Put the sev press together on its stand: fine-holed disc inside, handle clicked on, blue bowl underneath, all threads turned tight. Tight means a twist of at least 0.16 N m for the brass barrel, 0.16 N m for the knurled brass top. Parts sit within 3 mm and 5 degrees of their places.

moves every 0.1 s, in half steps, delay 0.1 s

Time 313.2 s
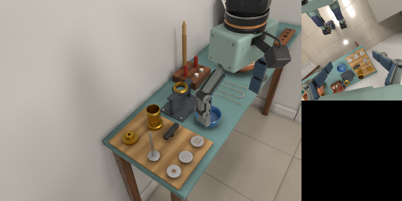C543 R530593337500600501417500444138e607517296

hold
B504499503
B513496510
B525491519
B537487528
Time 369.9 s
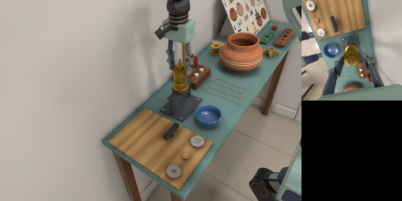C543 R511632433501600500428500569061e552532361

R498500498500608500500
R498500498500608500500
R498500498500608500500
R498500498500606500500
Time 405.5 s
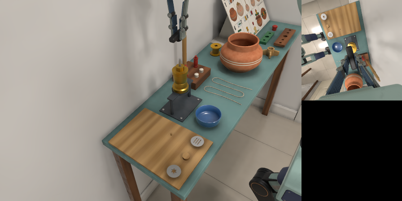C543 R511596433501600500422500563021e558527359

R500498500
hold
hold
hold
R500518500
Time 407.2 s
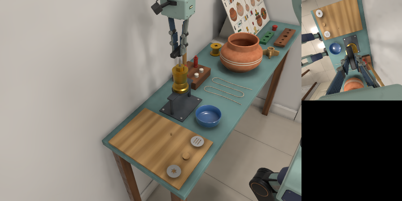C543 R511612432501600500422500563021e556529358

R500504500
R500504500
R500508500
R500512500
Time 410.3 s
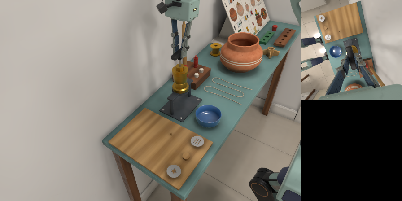C543 R512615433493599492423500563021e557529362

R500510500
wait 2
R500506502
R500502502
hold
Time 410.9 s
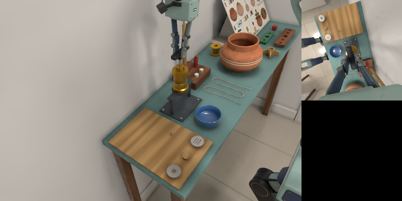C543 R512615433493599492423500563021e557529362

R502504502
R502502502
hold
hold
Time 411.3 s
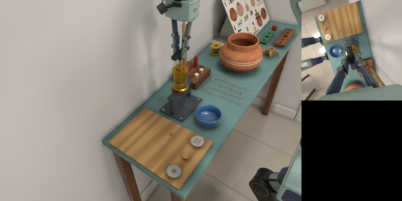C543 R512616433494599492423500563021e557529362

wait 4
R500510500
R500522498
R500526498
R499526496
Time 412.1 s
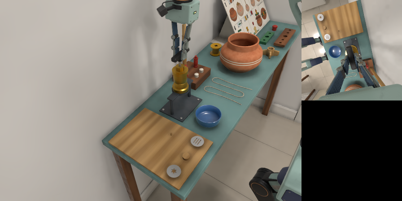C543 R512618433493599493423500563021e556530363

hold
R498524498
R500504498
R500482498
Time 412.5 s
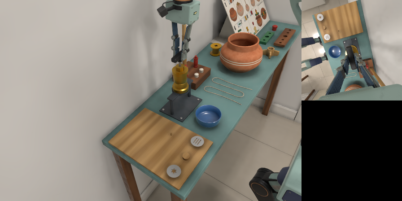C543 R512618433493600493423499563021e556530363

R500450498
R500424498
R502430498
R502446500
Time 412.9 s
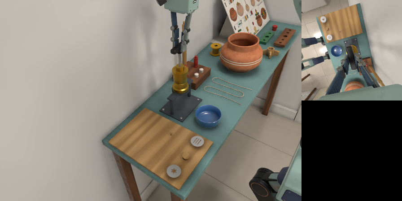C543 R512607433494600493423500563021e558528362

R500458500
R500468500
R500482500
hold
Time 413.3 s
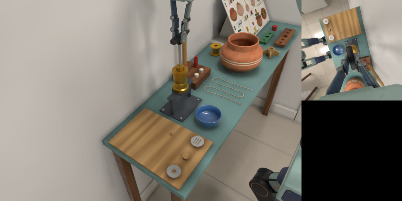C543 R512600433494600492423500563021e559528362

hold
R500516498
R500542498
R500568500
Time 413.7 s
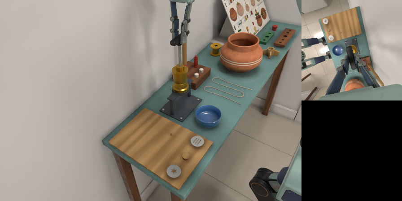C543 R512602433493600493423500563021e559528362

R500574500e482512501
R502560500
R502540500500500500519
R502518500
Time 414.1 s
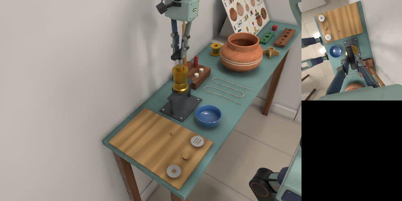C543 R512616433494599492423500563021e557529362

R500506500
hold
hold
hold
hold
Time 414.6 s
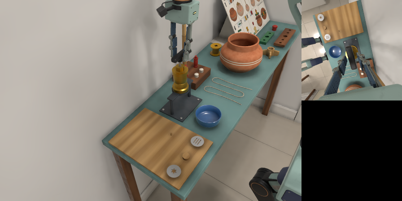C543 R512618433494599492423500563040e556530362

hold
R502476500
R508454499498500502488
R525450492494504511500
R541462479489508518500
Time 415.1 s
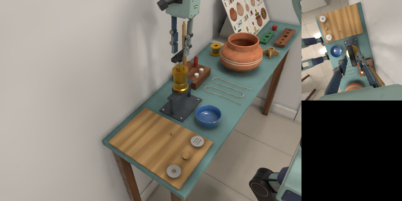C543 R513612433492599491423499563032e558529362

R555484466482510525500
R564512458479512532500
R569546455476514535500
R569570453476514535500
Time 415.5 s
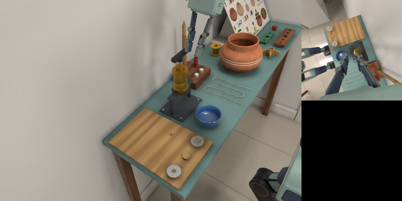C543 R525611425470593480429492570028e572522359

R562590459477512530500
R557598464479510528500
R551604467478508526500
R549606469478508524500e472548594
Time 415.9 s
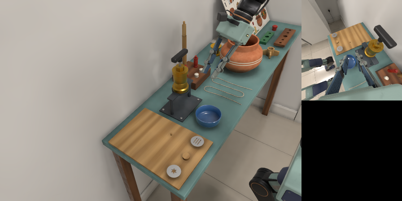C543 R538631416447579469438489578028e577522365

R549612467478508524500e473568614
R543606470478508524500
R537598469478506524500
R529586470481506520500
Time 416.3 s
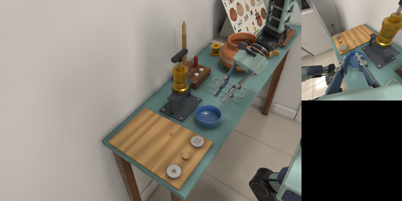C543 R548654409431561460445492583028e573536389

R514562475488504512500
R503538481493502507500
R498520490
hold
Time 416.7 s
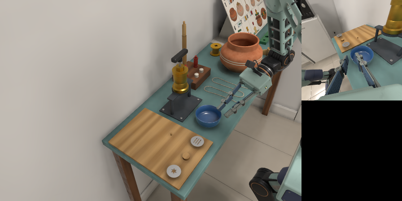C543 R551666404425550457448494585028e575552406

R500500500
R502500500500500500500
hold
R498500498
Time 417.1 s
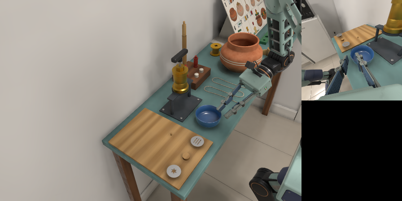C543 R551666404425550457448494585028e575552407

R490506492
R481514483
R472520479
R470520479
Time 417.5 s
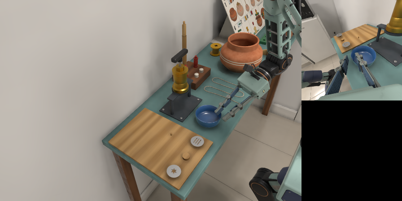C543 R548668401425550457448494585028e574553407

R475518482
R482514489
R489508494
hold
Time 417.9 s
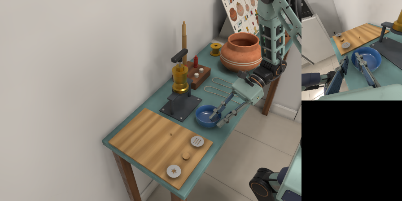C543 R543672398425550457448494585028e571555407

hold
R500500500500500500472
R500500500
hold
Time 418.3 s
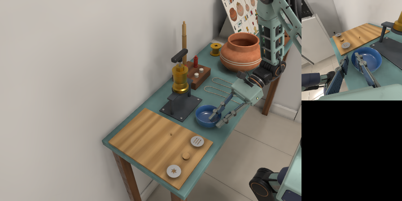C543 R542672398425550457448494585023e571555407

hold
hold
hold
hold
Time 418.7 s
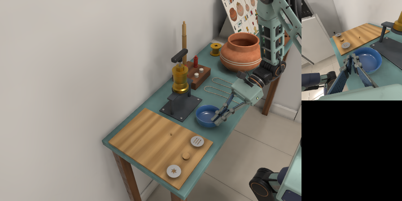C543 R542672398425550457448494585004e571555407

hold
R494486503e492490489
R489472508
R476468525
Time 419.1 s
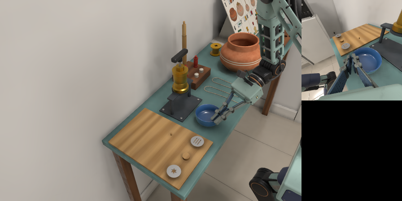C543 R542670398425550457448494585004e570554406

R463474541
R454480549
R456484548
R459490544
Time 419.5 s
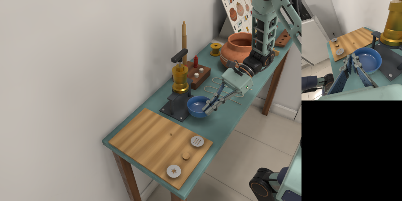C543 R534665407425550457447495585004e568551403

R462498537
R463504533
R465508531
R465514531e481524507
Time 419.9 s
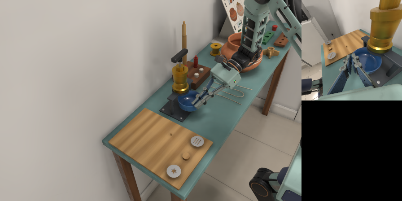C543 R525665415425550457447495585004e566553403

R466518528500500500500
R470518526
R475514521
R486508513502500502500
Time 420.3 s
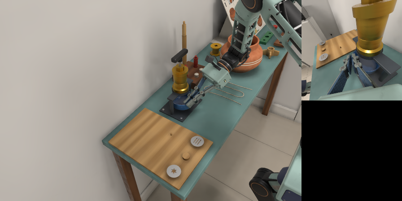C543 R518669421425550456447495585004e562559405

hold
hold
hold
R502506502
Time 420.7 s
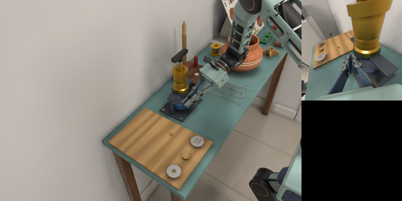C543 R517669422425550457447494585004e562560406

R504512501
R504510501
R502506500500500500511
hold
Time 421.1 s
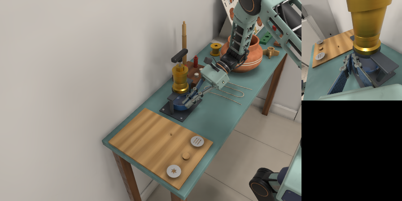C543 R518671422425550457447494585004e562561407

R500502500
hold
hold
hold
R511492506
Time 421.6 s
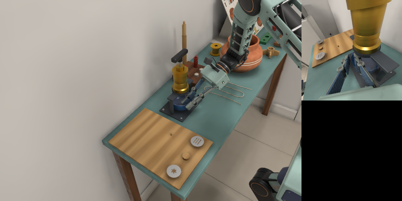C543 R518671422425550456447494585017e562562407

R523484514
R532478519
R536476518
R542472507
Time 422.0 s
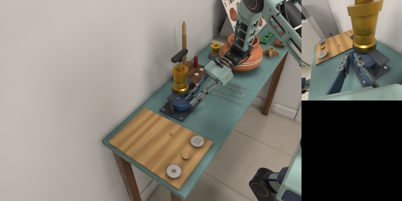C543 R523668425425550456447494585017e564560407

R543470490500500500523
R548468473
R549466467
R540472471e511472484
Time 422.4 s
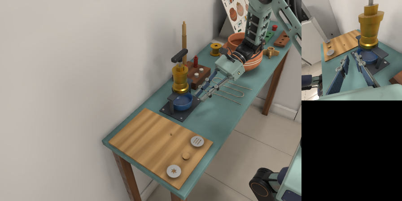C543 R533661422425550457447494585028e569554406

R529480479e504482487
R514492487
hold
R500500500
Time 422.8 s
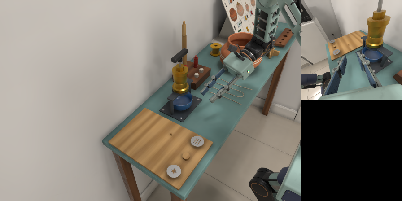C543 R538657418425550457447494585040e571550403

hold
hold
hold
hold
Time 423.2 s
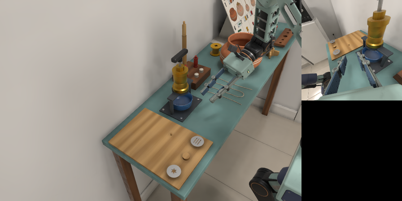C543 R538657418425550457447494585040e571550403

hold
hold
hold
hold
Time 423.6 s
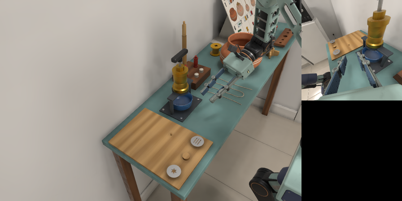C543 R538657418425550456447494585040e571550403

done
